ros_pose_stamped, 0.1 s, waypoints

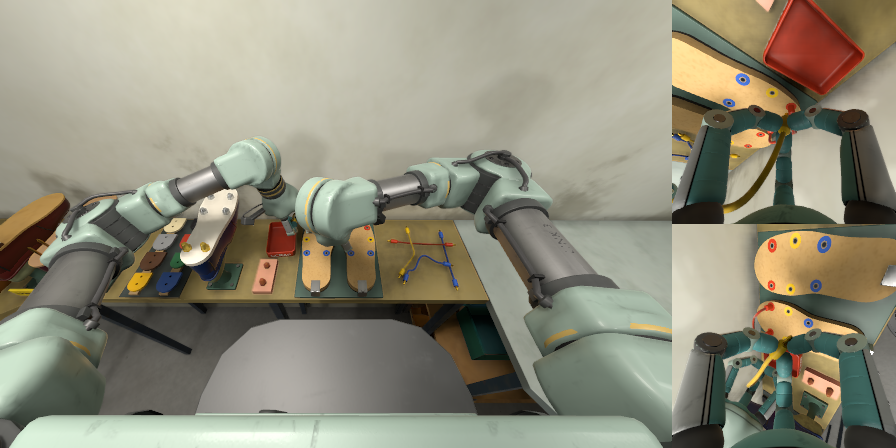R 453 7 158, 53 -2 -85, -76 44 -48, 11, tips 0 -16 132, 11 6 132, -10 7 132. L 520 117 110, 19 -16 -97, 39 92 -7, 8, tips 0 13 132, 10 -5 131, -10 -6 132. Base. Head 0 49. Camera 104 2 580, 66 0 -75, 0 -100 0
right_pose: {position: {x: 0.4532, y: 0.0068, z: 0.1579}, orientation: {x: -0.508, y: 0.816, z: -0.154, w: 0.228}}
right_gripper: {position: 0.0113}
right_thumb: {thumb_x: 0.0000, thumb_y: -0.0158, thumb_z: 0.1319}
right_index: {index_x: 0.0111, index_y: 0.0062, index_z: 0.1317}
right_middle: {middle_x: -0.0105, middle_y: 0.0066, middle_z: 0.1318}
left_pose: {position: {x: 0.5198, y: 0.1168, z: 0.1099}, orientation: {x: 0.194, y: 0.973, z: -0.061, w: 0.112}}
left_gripper: {position: 0.0076}
left_thumb: {thumb_x: 0.0000, thumb_y: 0.0126, thumb_z: 0.1318}
left_index: {index_x: 0.0096, index_y: -0.0050, index_z: 0.1308}
left_middle: {middle_x: -0.0103, middle_y: -0.0061, middle_z: 0.1316}
base: {forward: 0.0000, left: 0.0000, turn_left: 0.000}
head: {pan: 0.001, tilt: 0.849}

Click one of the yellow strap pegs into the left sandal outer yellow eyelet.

right_pose: {position: {x: 0.4660, y: -0.0076, z: 0.1322}, orientation: {x: -0.505, y: 0.835, z: -0.040, w: 0.216}}
right_gripper: {position: 0.0000}
right_thumb: {thumb_x: 0.0000, thumb_y: -0.0102, thumb_z: 0.1283}
right_index: {index_x: 0.0100, index_y: 0.0035, index_z: 0.1303}
right_middle: {middle_x: -0.0105, middle_y: 0.0037, middle_z: 0.1310}
left_pose: {position: {x: 0.5170, y: 0.0956, z: 0.0840}, orientation: {x: 0.202, y: 0.977, z: -0.063, w: 0.026}}
left_gripper: {position: 0.0000}
left_thumb: {thumb_x: 0.0000, thumb_y: -0.0017, thumb_z: 0.1204}
left_index: {index_x: -0.0093, index_y: 0.0050, index_z: 0.1147}
left_middle: {middle_x: 0.0093, middle_y: 0.0051, middle_z: 0.1134}
base: {forward: 0.0002, left: 0.0003, turn_left: 0.001}
head: {pan: 0.014, tilt: 0.841}
